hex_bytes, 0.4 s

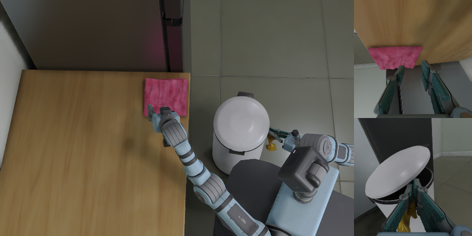R 361 2163 1005, -78 21 58, 62 20 76, 1. L -127 1560 813, -29 65 70, -96 -20 -21, 40. Camera 2555, -3 89 45, 100 4 0

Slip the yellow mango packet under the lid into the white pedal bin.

8A96F17E671AAA5E36FFF800800800800800800AAA
